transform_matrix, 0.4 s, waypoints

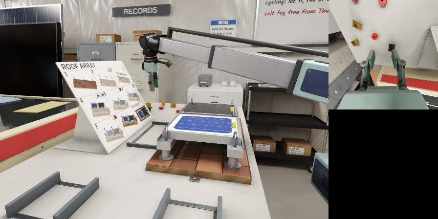R 655 776 1014, 24 -4 -97, -96 15 -24, 44. Base. Camera -477 494 1157, 96 19 -22, 20 -98 0
matrix: -0.156 -0.958 0.240 0.655 -0.988 0.151 -0.038 0.776 0.000 -0.243 -0.970 1.014; gripper: 0.044
base: 0.000 0.000 0.000

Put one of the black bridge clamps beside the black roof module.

matrix: -0.200 -0.980 0.005 0.653 -0.980 0.200 -0.003 0.810 0.002 -0.005 -1.000 0.945
